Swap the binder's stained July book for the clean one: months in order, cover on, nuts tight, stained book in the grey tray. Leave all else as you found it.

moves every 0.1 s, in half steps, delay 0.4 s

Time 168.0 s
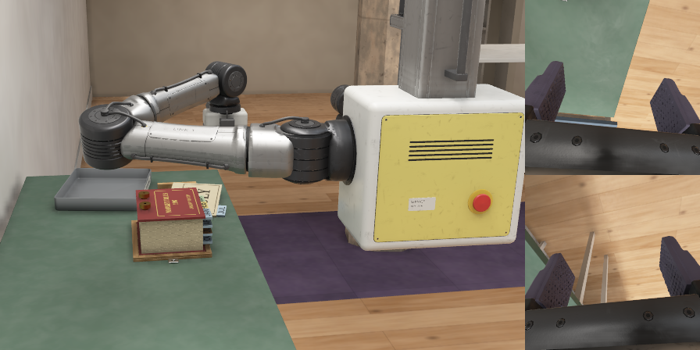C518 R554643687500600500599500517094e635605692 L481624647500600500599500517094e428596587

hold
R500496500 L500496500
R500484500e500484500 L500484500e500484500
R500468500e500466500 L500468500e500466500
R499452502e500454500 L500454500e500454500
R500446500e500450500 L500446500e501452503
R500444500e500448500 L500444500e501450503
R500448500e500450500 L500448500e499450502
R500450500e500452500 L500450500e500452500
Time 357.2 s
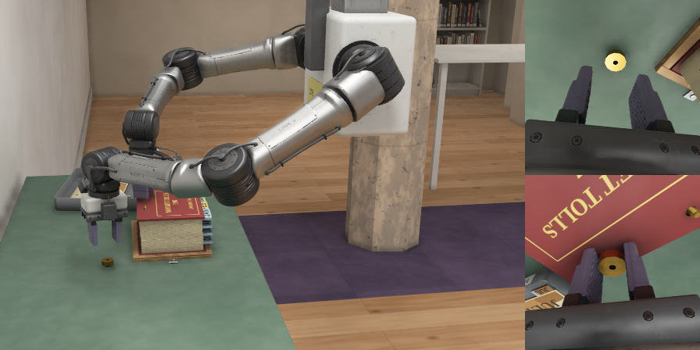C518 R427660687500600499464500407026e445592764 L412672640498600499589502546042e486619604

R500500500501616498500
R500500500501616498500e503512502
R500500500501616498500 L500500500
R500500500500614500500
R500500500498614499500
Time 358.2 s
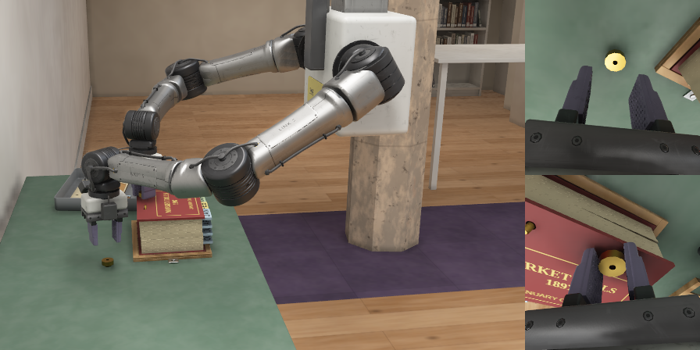C518 R427660687500600500434500575026e447600765 L412672640498600499589502546042e486619604

R500500500498616499500 L504546500501500498500
R500500500498616499500e508520502 L503540502501500498500
R500500500498614499500 L502532501
R500500500500614500500 L500524500
R500500500500616500500
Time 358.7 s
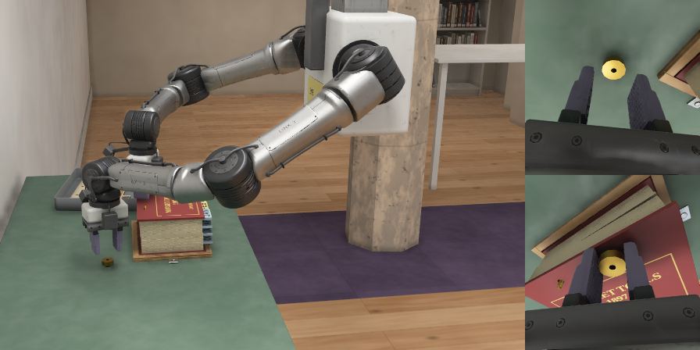C518 R427660687500600500530500595026e449604766 L413679639499600500588501547039e487621606

R500500500500608500500e508520498
R500500500500570500500
hold
hold
R500500500500500500510 L500500500500500500461
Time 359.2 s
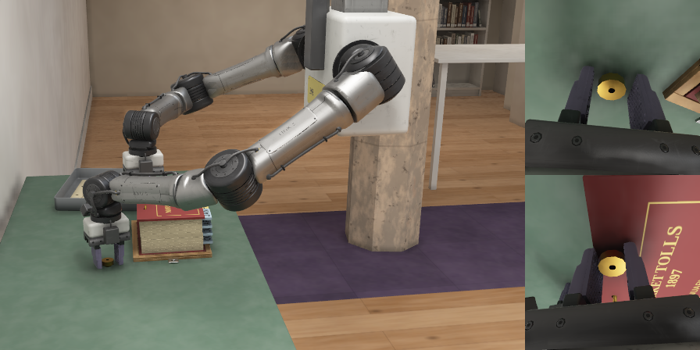C518 R427661687500600500597500523026e451610766 L413686639500600500588500547039e487624609

R500500500500500500507
hold
hold
hold
hold
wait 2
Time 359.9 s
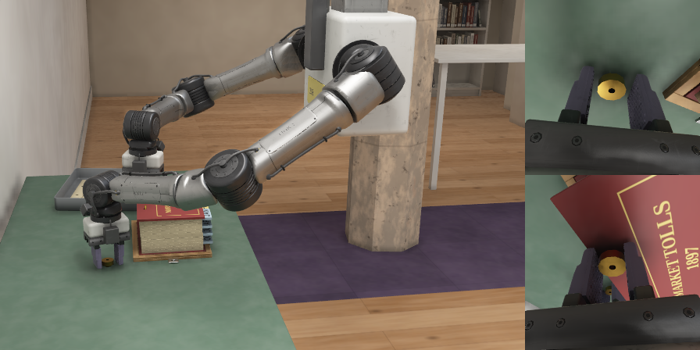C518 R427661687500600500600500492026e452611765 L413686639500600500589500547039e487624609

R500500500500492500500
R500500500500454500500 L500490500
R500500500500412500500 L500474500
R500500500500390500500e489474503 L498450499
R500500500500386500500 L498428499
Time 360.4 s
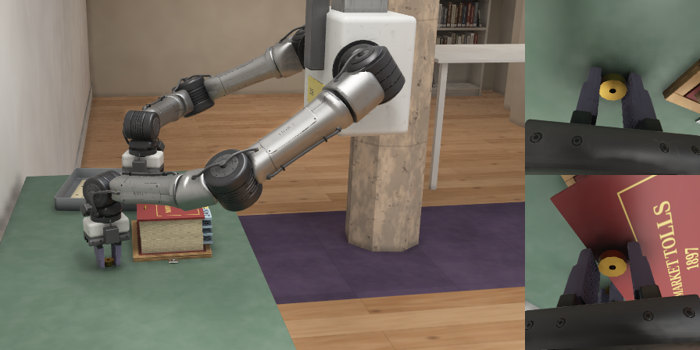C518 R427661687500600500600500493033e452611765 L413686639500600500588500547026e487624609

R499500502500386500500 L503410495500496500500
R500500500500386500500 L509404489501490498500e498464458
R500500500500386500500 L521414475501478498500e507472451
R498500499500384500500 L531432465498470499500
R500500500500384500500e491474500 L537456459498466499500
